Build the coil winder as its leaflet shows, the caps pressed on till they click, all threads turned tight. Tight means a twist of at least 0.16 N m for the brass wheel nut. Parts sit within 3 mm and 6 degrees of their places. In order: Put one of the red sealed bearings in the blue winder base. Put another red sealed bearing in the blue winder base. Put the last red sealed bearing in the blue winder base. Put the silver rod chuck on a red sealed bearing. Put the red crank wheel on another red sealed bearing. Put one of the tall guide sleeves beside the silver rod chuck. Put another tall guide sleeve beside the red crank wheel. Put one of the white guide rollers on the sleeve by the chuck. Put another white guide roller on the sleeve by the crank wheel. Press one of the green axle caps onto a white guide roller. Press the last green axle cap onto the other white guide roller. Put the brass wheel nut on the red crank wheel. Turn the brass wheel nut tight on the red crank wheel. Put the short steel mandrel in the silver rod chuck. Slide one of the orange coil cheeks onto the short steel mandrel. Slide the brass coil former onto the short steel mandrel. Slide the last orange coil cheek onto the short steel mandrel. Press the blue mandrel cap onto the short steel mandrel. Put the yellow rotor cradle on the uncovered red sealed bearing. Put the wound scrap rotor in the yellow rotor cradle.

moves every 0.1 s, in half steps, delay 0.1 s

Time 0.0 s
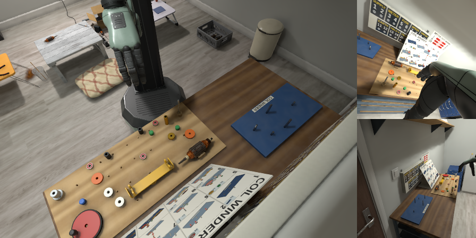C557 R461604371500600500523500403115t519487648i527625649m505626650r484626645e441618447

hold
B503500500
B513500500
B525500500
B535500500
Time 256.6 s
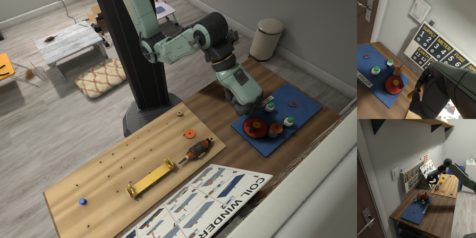C557 R545626340504600496569494428002t522539628i525568631m508554578r487550569e471621415

R594468483
R594470484498498499500
R591476485
R577490488499498497500
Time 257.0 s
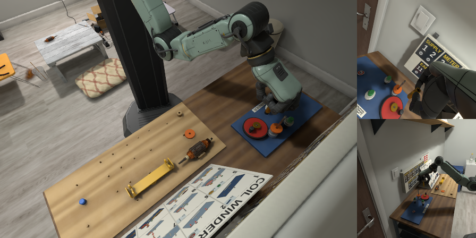C557 R567620336504600496571494429002t522539628i525568631m508554578r487550569e486612407

R558502490499498497500
R534514494
R513520495
R501514498
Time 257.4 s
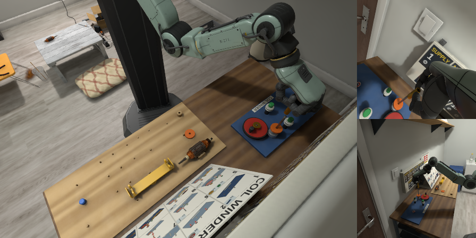C557 R578621335504600496571494430002t522539628i525568631m508554578r487551569e494606404

R498504499
hold
hold
R500502500
R501504498
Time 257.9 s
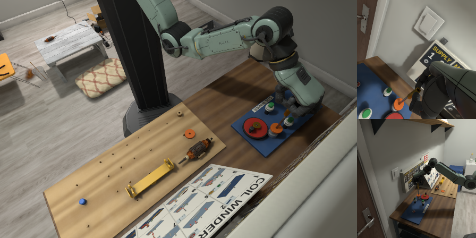C557 R578622334505600495571493430002t522539628i525568631m508554578r487551569e493607405

R501508498
R501510498
R500510500
R500510500
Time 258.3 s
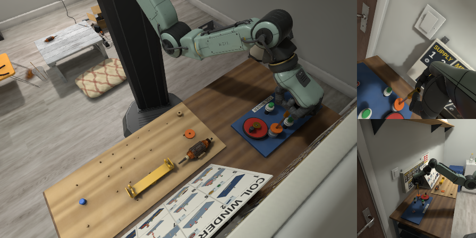C557 R579624334505600495571493430002t522539628i525568631m508554578r487551569e493607405

R500510500
R499510502
R499510502
R500510500
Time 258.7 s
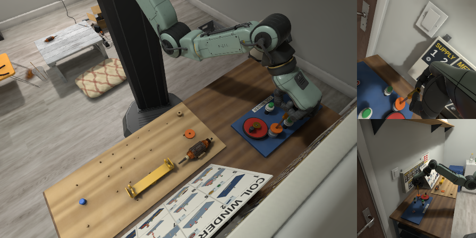C557 R579626334505600495571493430002t522539628i525568631m508554578r487551569e492608405

R500510500
R498510499
R498510499
R500510500
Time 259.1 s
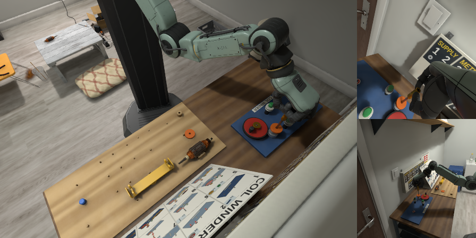C557 R579629334505600495571493430002t522539628i525568631m508554578r487551569e492608406

R500510500
R500510500
R500510500
R500510500
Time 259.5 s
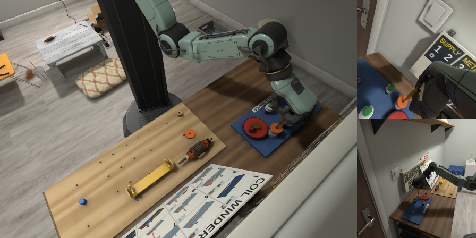C557 R579631334505600495571493430002t522539628i525568631m508554578r487551569e491609406

R499510502
R499510502
R500510500
R500510500
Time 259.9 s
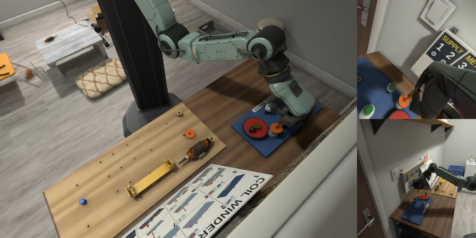C557 R579633334505600495571493430002t522539628i525568631m508554578r487551569e491610407

R498510499
R498510499
R500510500
R500510500
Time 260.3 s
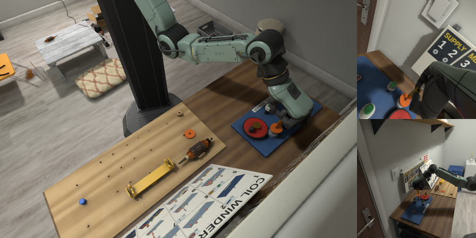C557 R579636334505600495571493430002t522539628i525568631m508554578r487551569e490610407

R500510500
R500510500
R500510500
R500510500
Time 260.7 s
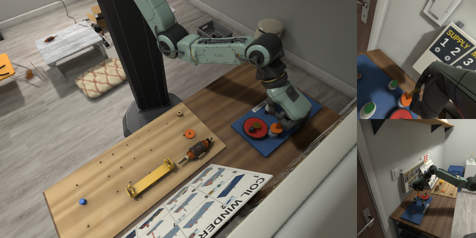C557 R579638334505600495571493430002t522539628i525568631m508554578r487551569e489611408

R500510500t501504499
R499510502
R499510502
R500510500
